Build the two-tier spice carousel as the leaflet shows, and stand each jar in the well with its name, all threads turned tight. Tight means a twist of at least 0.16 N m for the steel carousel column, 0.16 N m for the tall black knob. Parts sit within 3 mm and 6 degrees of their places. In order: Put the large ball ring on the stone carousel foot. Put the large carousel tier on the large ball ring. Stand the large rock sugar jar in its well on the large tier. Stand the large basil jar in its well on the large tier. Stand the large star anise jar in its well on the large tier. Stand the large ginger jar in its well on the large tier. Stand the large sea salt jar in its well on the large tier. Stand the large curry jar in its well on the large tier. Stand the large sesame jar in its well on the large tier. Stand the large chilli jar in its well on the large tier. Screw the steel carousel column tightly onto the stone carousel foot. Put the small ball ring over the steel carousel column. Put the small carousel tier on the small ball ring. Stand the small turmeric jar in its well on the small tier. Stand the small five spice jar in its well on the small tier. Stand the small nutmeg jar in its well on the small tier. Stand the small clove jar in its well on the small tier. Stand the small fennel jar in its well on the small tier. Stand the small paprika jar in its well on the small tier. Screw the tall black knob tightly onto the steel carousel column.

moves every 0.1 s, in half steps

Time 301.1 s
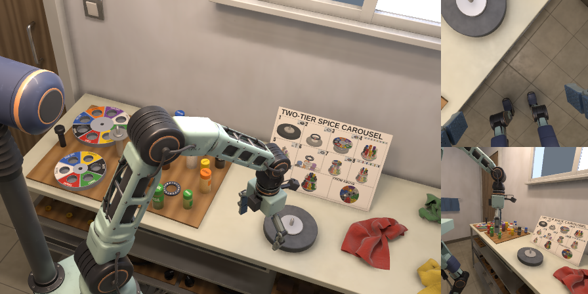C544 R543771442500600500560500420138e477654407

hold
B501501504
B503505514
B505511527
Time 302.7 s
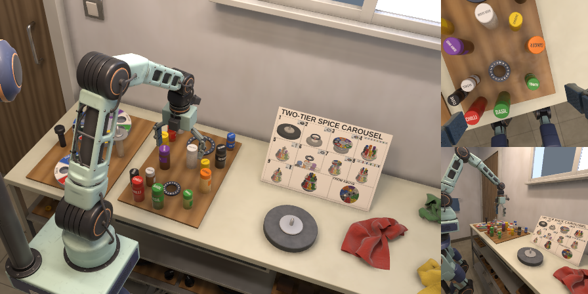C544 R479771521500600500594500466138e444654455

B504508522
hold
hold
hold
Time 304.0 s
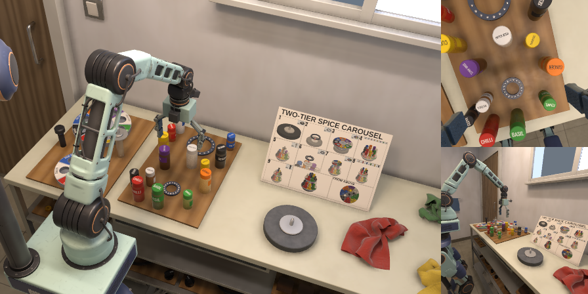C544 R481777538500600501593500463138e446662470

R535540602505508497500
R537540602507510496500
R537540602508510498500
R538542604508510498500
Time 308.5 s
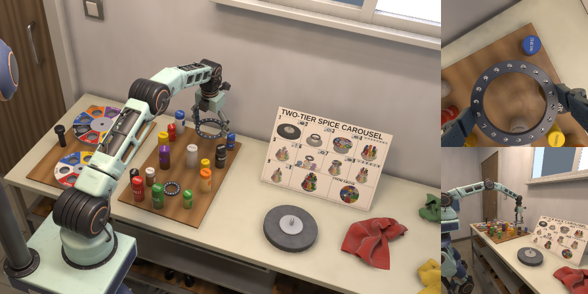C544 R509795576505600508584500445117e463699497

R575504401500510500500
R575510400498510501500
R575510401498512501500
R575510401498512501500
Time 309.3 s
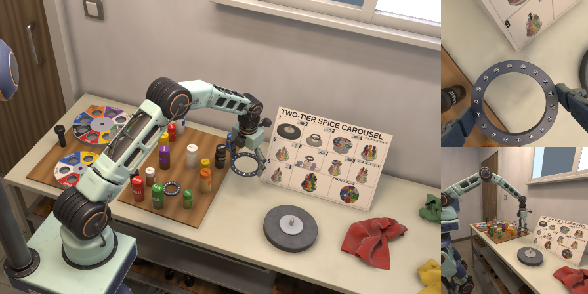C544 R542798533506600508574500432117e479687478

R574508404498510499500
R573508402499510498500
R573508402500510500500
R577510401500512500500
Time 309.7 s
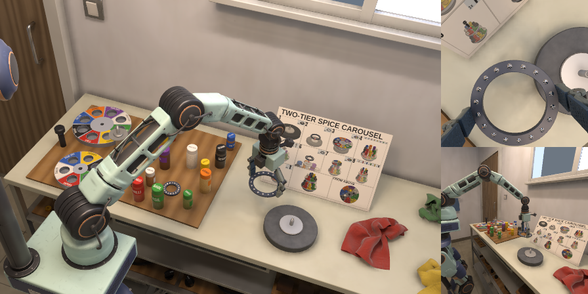C544 R559800511507600507568500427117e487687469

R574510404500512500500
R572510404499510498500
R566514412499510498500
R546528440
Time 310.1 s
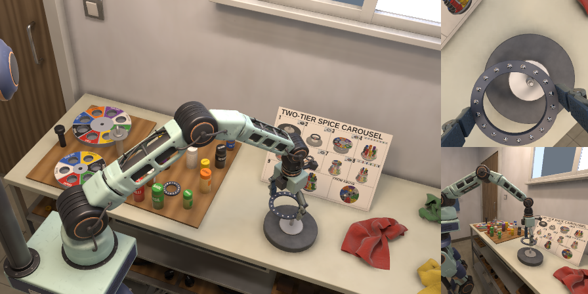C544 R575803491507600506562500422117e496692460

R525538471
R506528492
hold
hold
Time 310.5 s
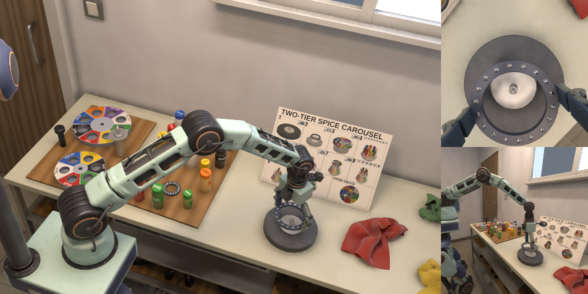C544 R578809487508600506561500421117e499696458

hold
R510502508
R516504512
R511504510
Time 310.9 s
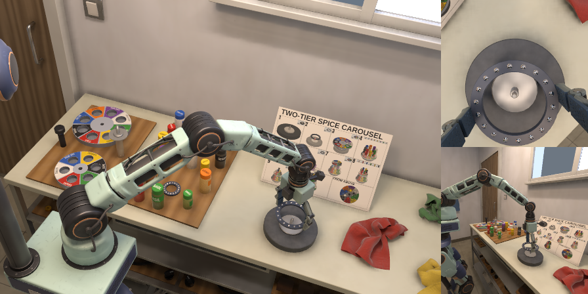C544 R579808488508600506561500421117e500698459

hold
hold
hold
R502522499
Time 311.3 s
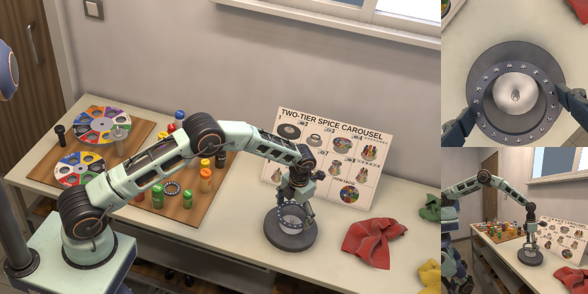C544 R580809489508600506561500421117e501699459

R502544499
R500552500
R500546500
R500538500
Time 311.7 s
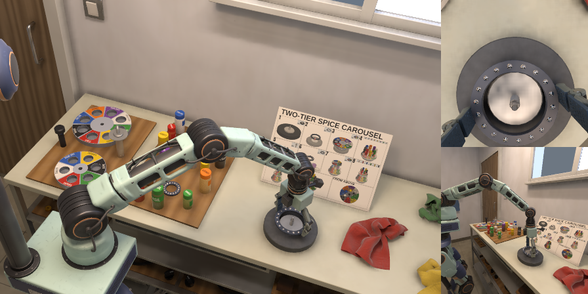C544 R580819488508600506561500421117e503705460

R500528500
R500516500
hold
hold
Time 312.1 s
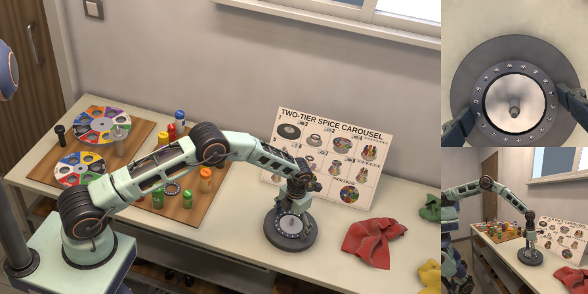C544 R580823488508600506561500421117e504707460

R500500500500500500515
hold
hold
hold
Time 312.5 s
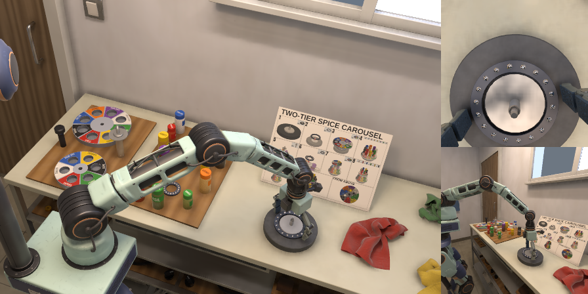C544 R580823488508600506561500421132e504707460

R500496500
R500474500
R498444501
R491412504
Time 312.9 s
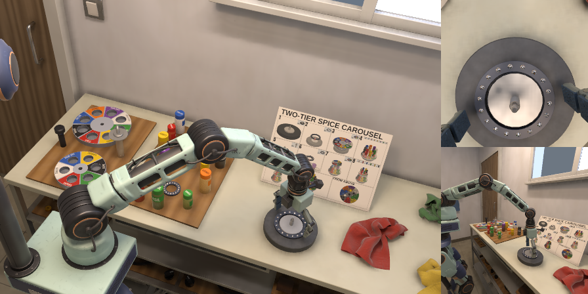C544 R580817489508599506561500421132e503703459

R479400514500500500505
R451410534500496500500
R422436550500494500500
R407470562502492499500
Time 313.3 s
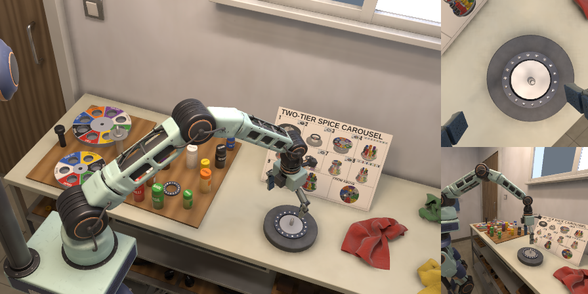C544 R570798495509599507563500422137e492687461

R400492568502490499500e442452530
R400502566501490502500e444464531
R400502568502490501500
R400502566502490499500
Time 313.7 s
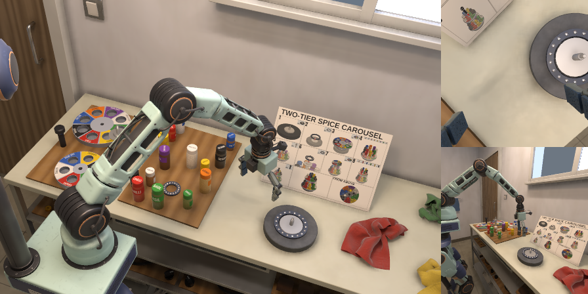C544 R548797510509599509569501428137e479677467

R398502566502490499500
R398504568502490499500
R401502565502492499500
R398502566502490499500
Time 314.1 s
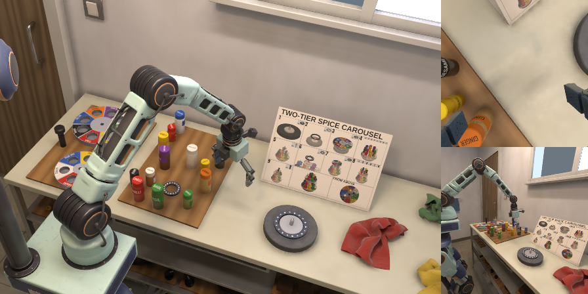C544 R525798524510599511574501432137e467672472

R398502568502490499500
R400504568502492499500
R400502568502490499500
R398502568502490499500
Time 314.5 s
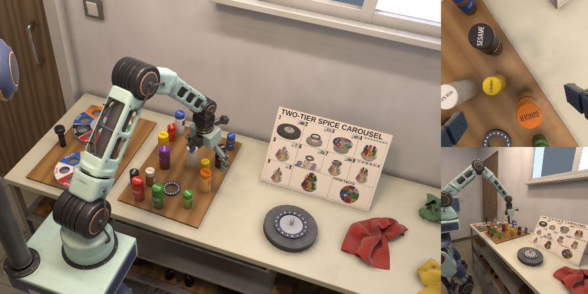C544 R502799539510599513579501438137e456671478

R398502566502490499500
R398504566504490499500
R400502566504492499500
R398502568502490499500
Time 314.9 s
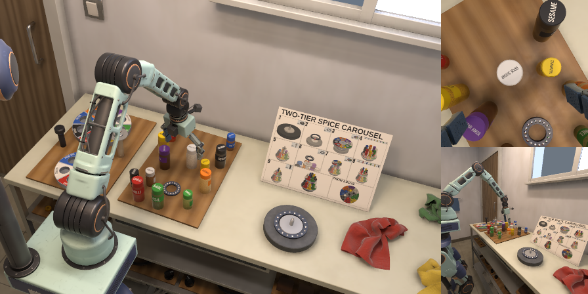C544 R483799552510598516582501443137e444672484

R398502568502490499500
R398504566502490499500
R400502566504490499500
R401502565504492499500
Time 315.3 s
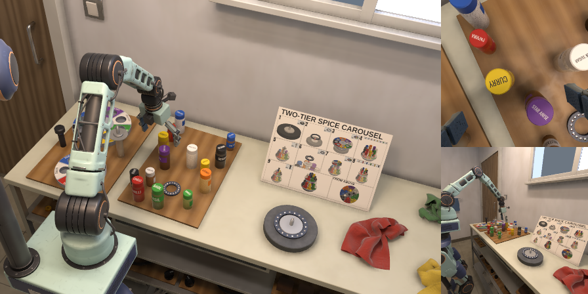C544 R457800568510598518587501450137e432676490

R402502567504492499500
R400502568502490499500
R396502567502490499500
R396502567504490499500
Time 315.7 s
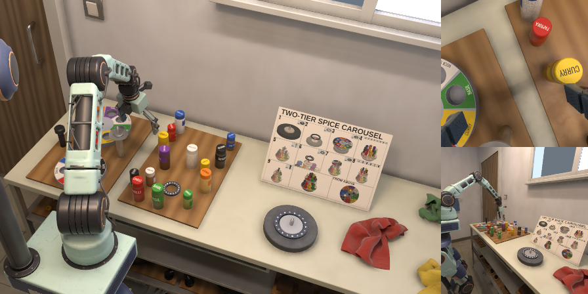C544 R435800583509598519590500456137e421683496

R400504566504490499500
R400504568504490499500
R400504568504490499500
R400510566504488499500
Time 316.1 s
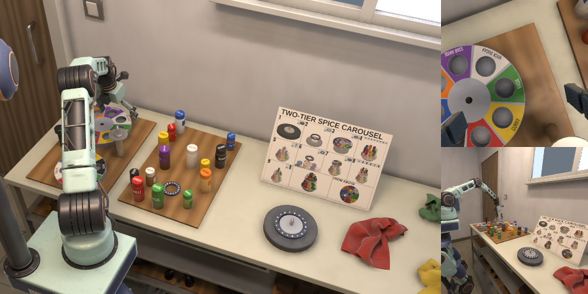C544 R415801596509597522592500462137e411696503

R405524562504488499500
R425554551504492501500
R446580537
R473578522
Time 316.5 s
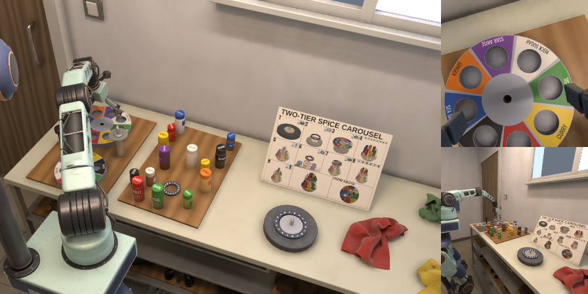C544 R395812608508597523595500468137e405718509

R490558511
R501530504
hold
hold
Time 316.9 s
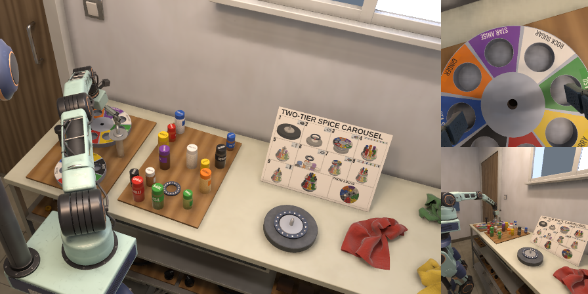C544 R393820609508597524595500468137e404725510

hold
hold
hold
R494514500
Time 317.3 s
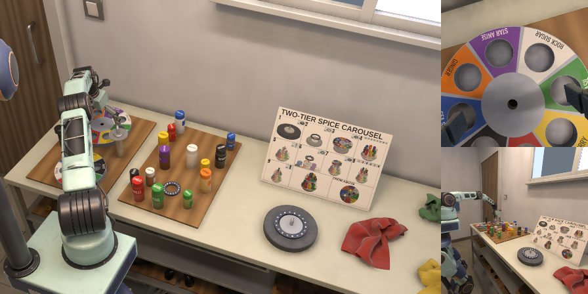C544 R393820610508597525595501468137e404725510

R490528501
R492534500
R498530501
R502516501500500500500
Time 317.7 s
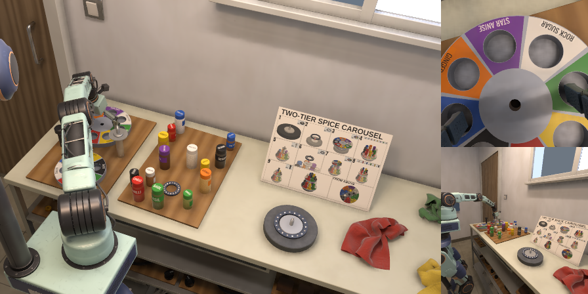C544 R392826609508597524595500468137e404730511

R502506499
hold
R498500501500500500478
hold
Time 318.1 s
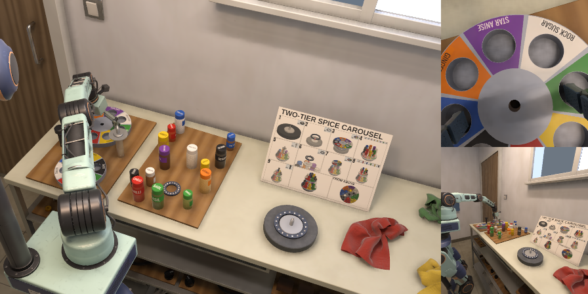C544 R392827609508597524595500468136e404731511

hold
hold
hold
hold
R500474500
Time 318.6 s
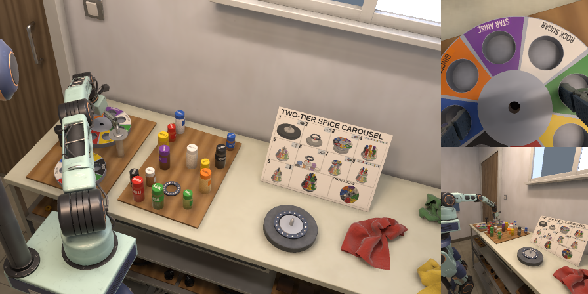C544 R392827610508597524595500468126e404732511

R500440500
R500400500
R501382498
R500372500
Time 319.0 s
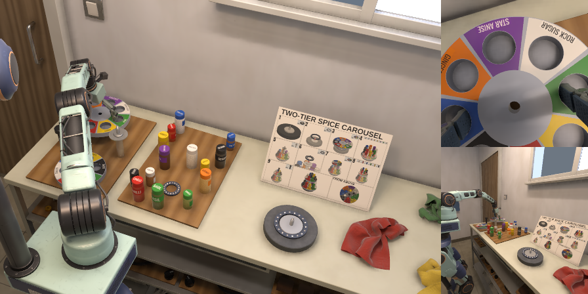C544 R392809609508597524595501468125e404718509

R503372497
R514378490
R532386481
R562418461500502500500
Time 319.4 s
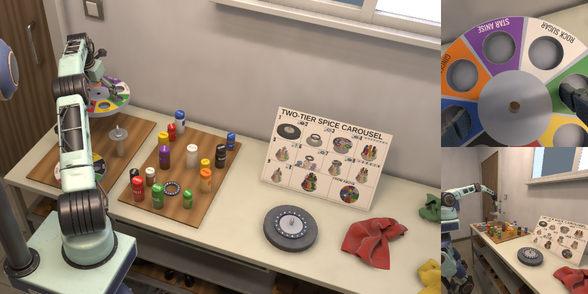C544 R395782607508597524595500468125e406703505

R588456442
R602488432498504501500
R604504431
R606514431
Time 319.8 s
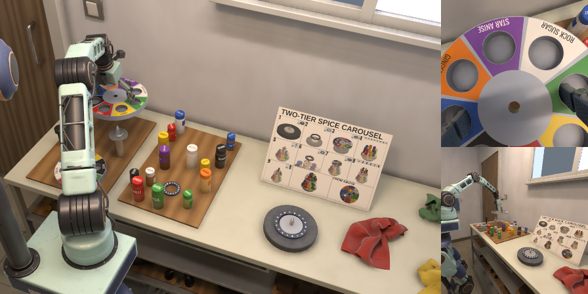C544 R416778594508597525594501467125e415681494

R604514431498502499500
R604514431498504499500
R604514431
R604514431498502501500
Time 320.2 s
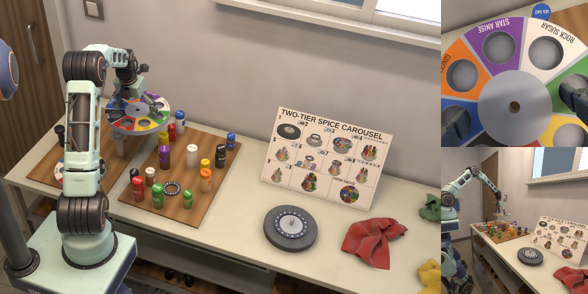C544 R440781579508597524594500465125e425671486

R604512431500504500500
R602512434
R602514434498502499500
R604514431
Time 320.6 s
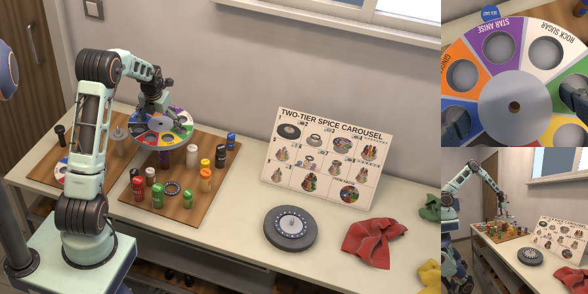C544 R463785564509597524593501464125e436666479

R604514431498504501500
R602512432
R604514431
R604514431499504498500
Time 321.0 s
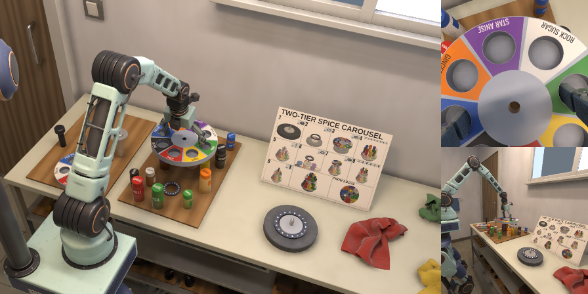C544 R483788551509597523593501462125e448664473

R604512433e546502479
R602512432e550506478
R606514431500504500500e557510474
R606514431e559512474
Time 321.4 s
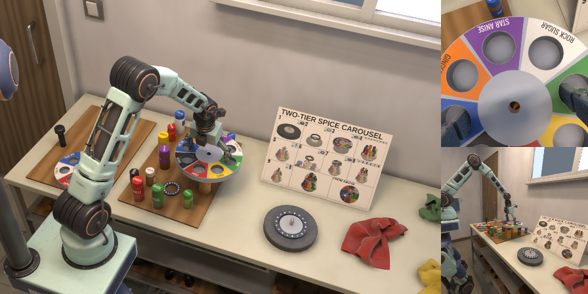C544 R509791535510597523592500460125e460666468

R604514431
R602512432499502498500
R600512434499504498500
R606512431
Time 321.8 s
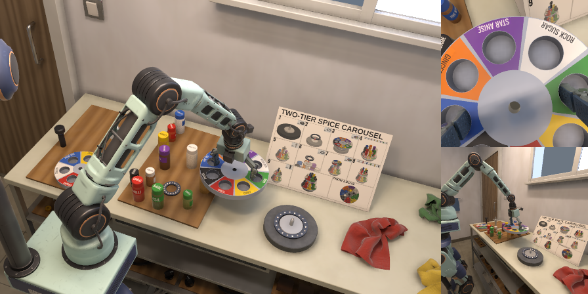C544 R532795520510597523591500459125e473669462

R606514431500504500500
R604514431
R600514434499502498500
R600512434
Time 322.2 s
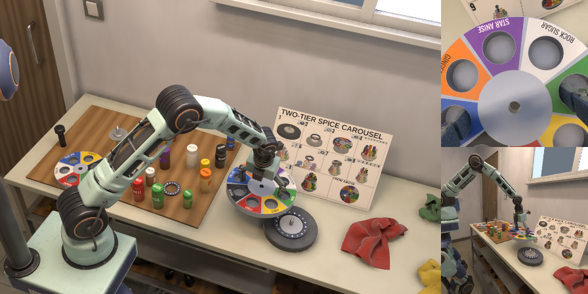C544 R555798505510597523590501457125e487677455

R604514431499504498500
R602518434
R593522438
R558534462
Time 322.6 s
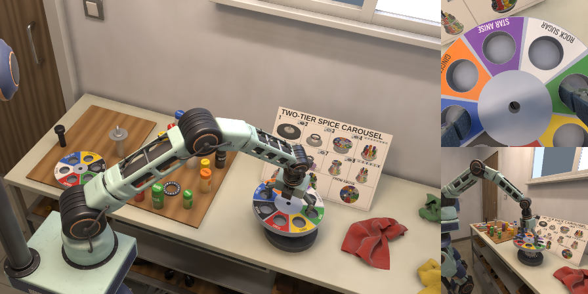C544 R575802493510597523590501456125e499689449

R526542483
R505528497499502498500
hold
R498496501
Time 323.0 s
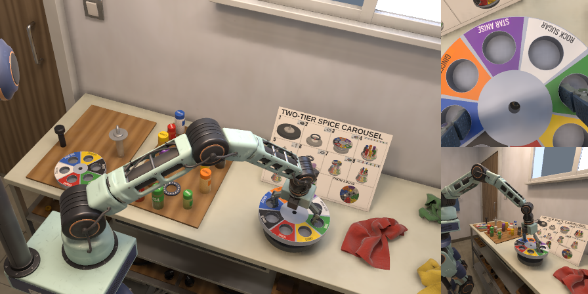C544 R581809489511597523589500455125e503694448

hold
R500502500
R500512500
R500524500500498500500
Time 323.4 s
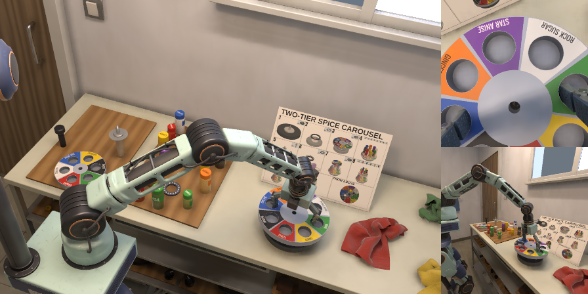C544 R581810489511597522589500455125e503695448

R500530500
R500528500
R500514500
hold
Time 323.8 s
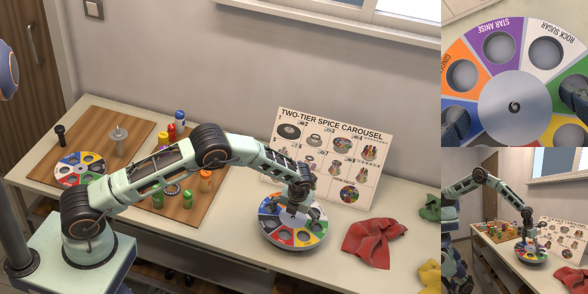C544 R581816489511597522590500456125e505698448

hold
hold
hold
R498508501
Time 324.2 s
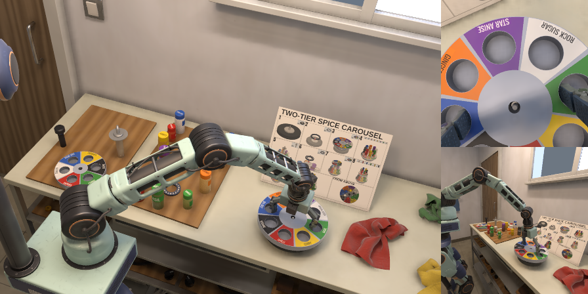C544 R581816489511597522590500456125e505698448

R498518501
R498520501
R498514501
R500506500
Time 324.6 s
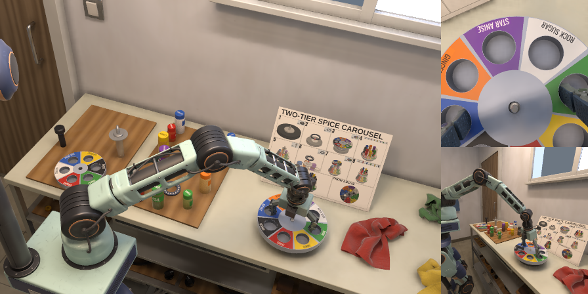C544 R581819489511597523590500456125e506700448

R498506501
hold
hold
R498506501500500500510
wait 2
